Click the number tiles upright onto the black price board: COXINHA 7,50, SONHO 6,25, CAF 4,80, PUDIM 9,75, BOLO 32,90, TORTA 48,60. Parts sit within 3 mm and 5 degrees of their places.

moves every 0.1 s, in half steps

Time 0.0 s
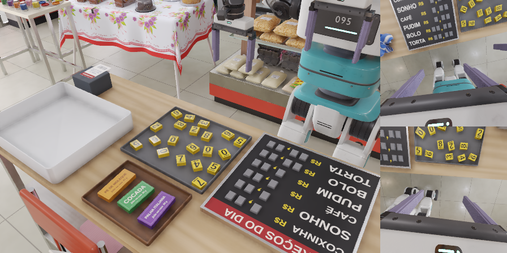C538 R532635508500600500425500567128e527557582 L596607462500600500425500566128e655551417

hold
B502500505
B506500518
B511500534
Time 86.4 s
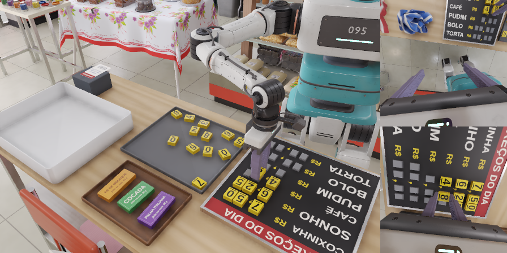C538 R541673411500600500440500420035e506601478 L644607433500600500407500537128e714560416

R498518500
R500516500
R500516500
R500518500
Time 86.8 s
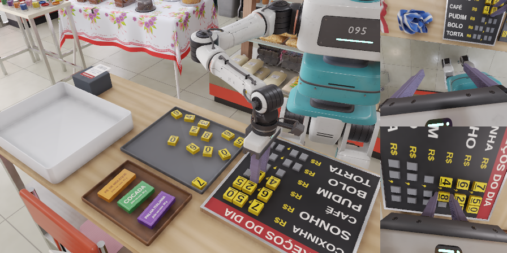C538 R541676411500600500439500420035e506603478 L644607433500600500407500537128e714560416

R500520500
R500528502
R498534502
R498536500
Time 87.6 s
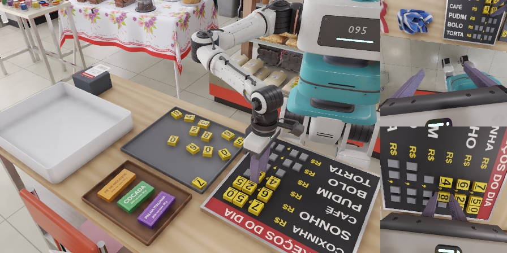C538 R541676411500600500439500420035e506603477 L644607433500600500407500537128e714560416

R498504500
R500498500
R500496500
hold
hold
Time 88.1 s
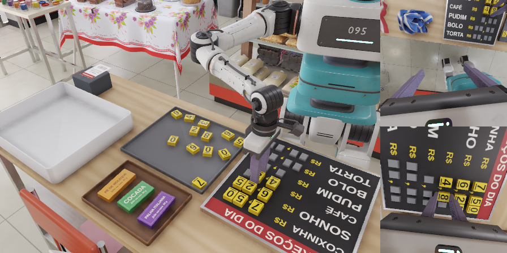C538 R541676411500600500439500420035e506603478 L644607433500600500407500537128e714560416

R500498500500500500510
R500500500500500500506
hold
hold
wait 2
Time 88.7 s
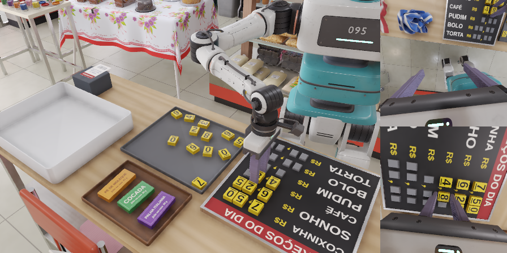C538 R541676411500600500439500420041e506603478 L644607433500600500407500537128e714560416

R500492500
R500482500
R500476500
R498474502500500500503
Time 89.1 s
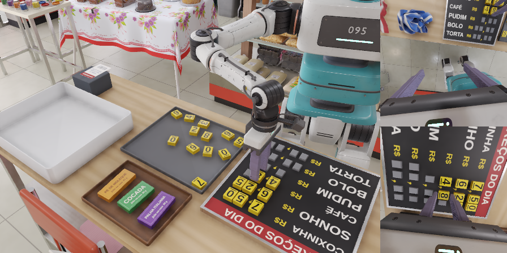C538 R541672411500600500439500420041e506602478 L644607433500600500407500537128e714560416

R489478508500498500500
R476484517500496500500
R456488532500494500500e475488542
R436490547502490500500e466488563
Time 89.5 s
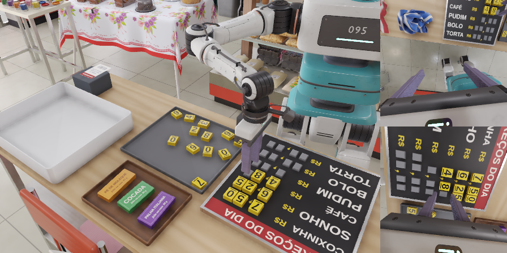C538 R536669415500600500442500419044e503600483 L644607433500600500407500537128e714560416

R420494562502488500500e464494578
R409498569500486500500e466498587
R405498570500486500500e472498591
R407498569500486500500e480498588
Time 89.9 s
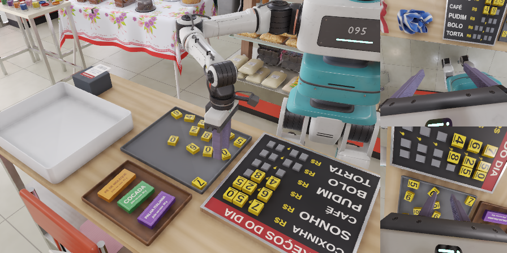C538 R514668432500600500452500413044e495599502 L644607433500600500407500537128e714560416

R407500569502486500500
R405502570502486500500
R405502570500486500500
R409504569500486502500
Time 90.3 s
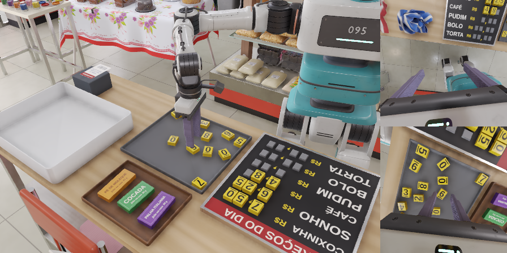C538 R492668447501600500461500408044e493599521 L644607433500600500407500537128e714560416

R416508564500488502500
R429510554500490502500
R449512537502494502500
R469514522502496500500
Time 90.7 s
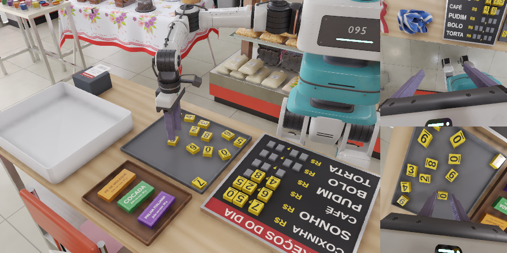C538 R479670458501600500467500405044e494599531 L644607433500600500407500537128e714560416

R485514510
R496512503
R500508500
hold
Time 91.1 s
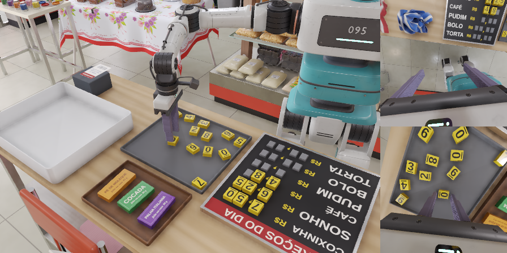C538 R478673458501600500468500405044e494600531 L644607433500600500407500537128e714560416

hold
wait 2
R500508500
R498516500
R498524500
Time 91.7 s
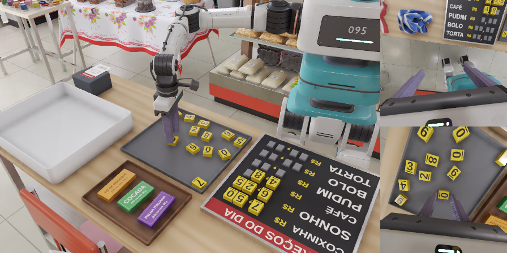C538 R477674459501600500468501405044e494600531 L644607433500600500407500537128e714560416

R498526500
R500520500
R500512500
hold
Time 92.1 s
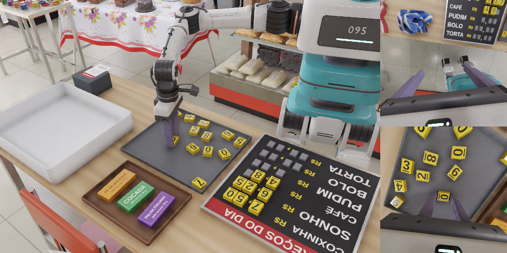C538 R477679459501600500468501405044e494601531 L644607433500600500407500537128e714560416

hold
R500500500500500500481
hold
hold
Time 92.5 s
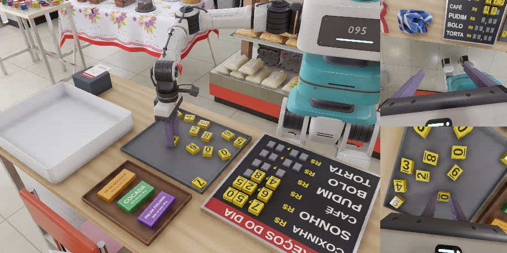C538 R477679459501600500468500405035e494601531 L644607433500600500407500537128e714560416

hold
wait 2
R500492500
R500482500
R500474500
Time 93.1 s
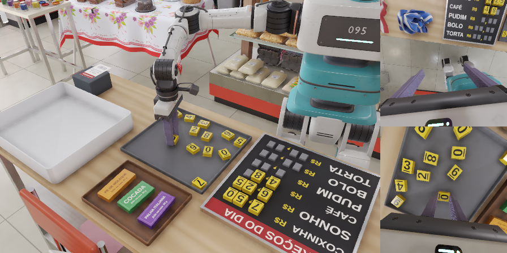C538 R477677459501600500468501405035e494600531 L644607433500600500407500537128e714560416

R502472498
R511472492
R526472482500504500500
R549474463500508500500e496490474 Le498500500
